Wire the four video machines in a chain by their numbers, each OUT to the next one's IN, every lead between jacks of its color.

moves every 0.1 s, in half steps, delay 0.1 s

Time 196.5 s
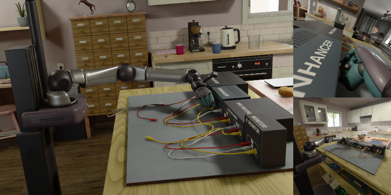C516 R573623612533585458492458410000t513536606i519556608m506545563r490543555l478542551e468583669

R516496503
R513496507
R511498507
R508500505
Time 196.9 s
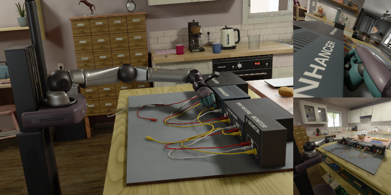C516 R574623612533585458492458410000t510537605i519556608m506545563r490543555l478542551e469583667

R504500502t510520488i505480485
R498498500
R496498498
hold
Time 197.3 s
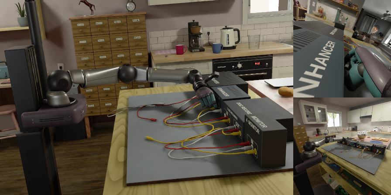C516 R574623612533584458492458410000t511537605i519556608m506545563r490543555l478542551e468583668

hold
hold
R498498500t507518489i504482487
R496498498t504509496i502491495
R494498498502496500500t500499500i500500501
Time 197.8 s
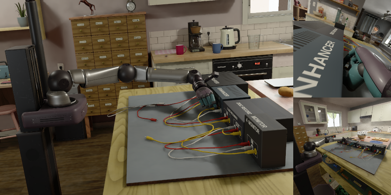C516 R574623612533585458492458410000t512537605i519555608m506545563r490543555l478542551e468583669

R490500499504492500500t499497500i499502500
R484502499508488499500i499503499
R478502498508484499500
R476500498510482497500t500499500
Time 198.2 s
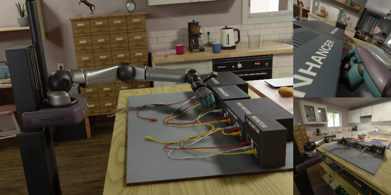C516 R572624612535586462497461408003t511534605i518558608m506545563r490543555l478542551e465581674

R476500498510484497500t501501500
R480500498508488499500e478488528
R484500497504492500500e485494519
R490498497502494500500t502500500i500501500m500499504r500498504l501498502e491498511
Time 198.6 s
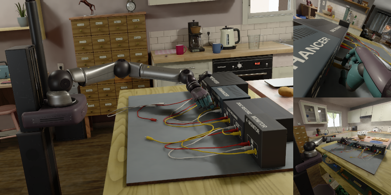C516 R569624613539587470505465406003t512534606i518559608m506545563r490543555l478542551e460578679

Rt504500501m500499506r500499503l500499502
R498498498t504500501m500500506r500498507l501498506
Rt504504501i501495500m500500508r500499508l501499507
Rl501499506
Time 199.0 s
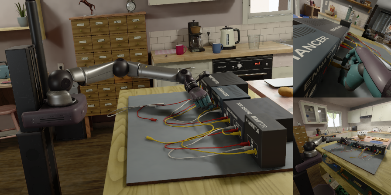C516 R568624613539587471507466406003t516534606i518560608m506544569r490541561l478540555e460578680

Rt501504500i500495500
Ri500499500
Rt500497499i500499499
Rt501501497i501496497m500500499r500500499l500500499
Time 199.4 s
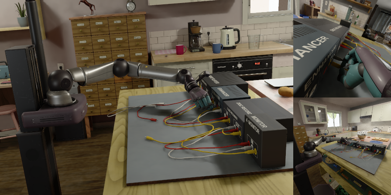C516 R568624612539587471506466406000t517538607i519556609m506544574r490540566l479539560e460578680

Rt501502498i501494498m500500498r500500498l500500498
Rt501504498i501495498
Ri501495498m500500498r500500498l500500498
Rt501505498i501494497m500500498r500500498
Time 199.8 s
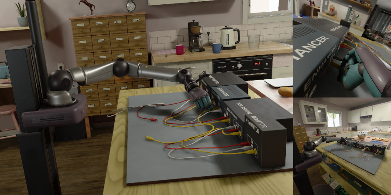C516 R568624612539587471506466406000t518537606i519554608m507544571r490540564l478539557e460578680

Rt501506497l500501498
Rt501507497i501493496m500500498r500501498
hold
R500498500t501508496i502492495
R504498502
R506496502t501509495i502490494m500500499r500500499l501500499
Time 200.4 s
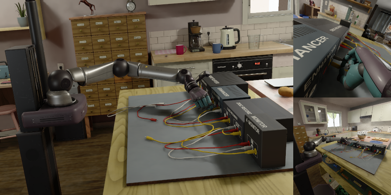C516 R568624612539587471506466406000t518537606i521555609m507544569r490541561l478540556e460578680

Rt501510495i500489493
Rm500500499
R504498502t502511494i502488492m500500499r500500499
Ri501487492l500500499
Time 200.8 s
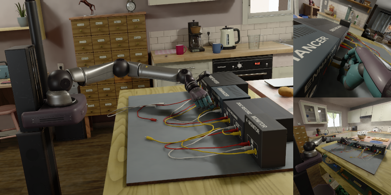C516 R568624612539587470506466406000t518537606i521555609m507544568r490541561l479540555e460578679

Rt502512493i501487491m500500499
R506496504
R512496501t503513493i503486490m500500499r500501499
R518494501
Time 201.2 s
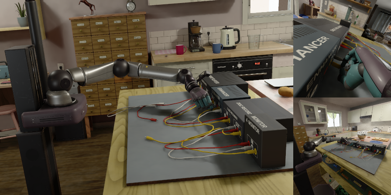C516 R569624613539587470506466406000t516538605i519555609m507544567r490541560l479540554e460578679

R520492504t503514492i503485489m500500499l500501499
R519492509
R511498507t503515492i504483488m500500499r500500499
R511500507
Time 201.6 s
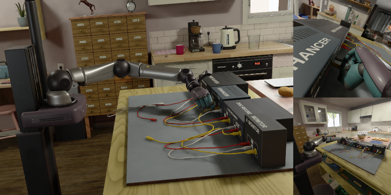C516 R570623613539587470505466406000t516538605i519555609m507544566r490542559l478541553e462578678

R510502505t503516490i504482487
R510502503
Rt504517489i505481486m500501499r499501499l500500499
R510500503
Rt504518489i505480485
hold
Rt504519488i505479484m500500499r500500499
hold
Rt504520487i505478483m500500499l500501499
hold
R508500501
R502500500
R500502498t504518488i505480485l501499500
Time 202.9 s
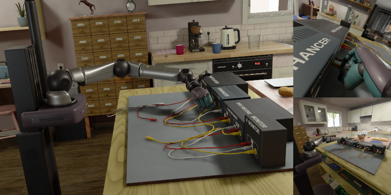C516 R570623613539587470505466406000t516538605i518555609m507545564r490543557l478542551e461578678

R498502498t503509495i503490492m500499504r500498503l501498502
Rt501498500i500503497m499500506r500499504l501498506
Rt501493502i499508498m500499506r500498507l501498507
Rt501491503i499508499m500500503
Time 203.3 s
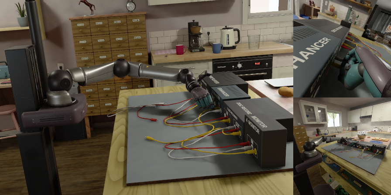C516 R570624613539587471506466406000t517538605i519557607m506544568r490541560l479540555e461578679

Rt500493501i499506501m500500502r500499505
Rt500498500i500501501m500500502r500500502l500500501
Rt500500499l500500501
R496492498i500499500m500500502
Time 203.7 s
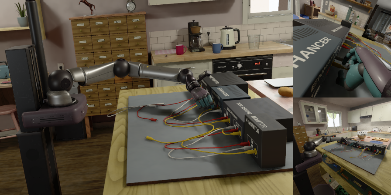C516 R570624613539587471506466406008t517531607i518563608m507544571r490540566l479539559e461578679

R492482497m500500503
R478470498500502500500t500497500i500503500m500500502
R457462495
R430464498504506500500t500498500
